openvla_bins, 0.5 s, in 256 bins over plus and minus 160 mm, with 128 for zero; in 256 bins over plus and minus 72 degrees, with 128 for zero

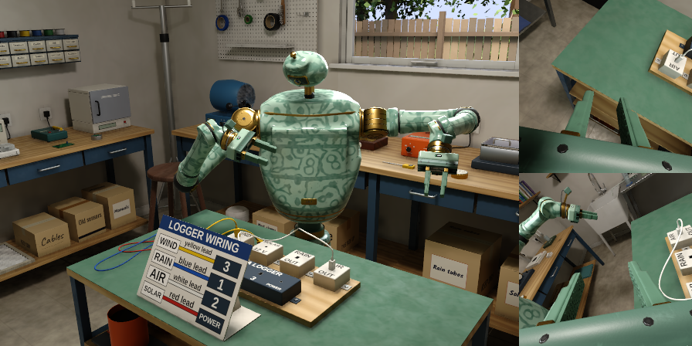R 28 -55 1567, 90 36 -23, -41 60 -69, 59. L 505 55 1434, -24 88 -40, -93 -10 36, 32. Base. Camera 1603, -3 -95 -30

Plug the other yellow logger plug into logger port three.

110 214 141 185 169 157 70 128 128 128 128 128 128 74 128 128 128
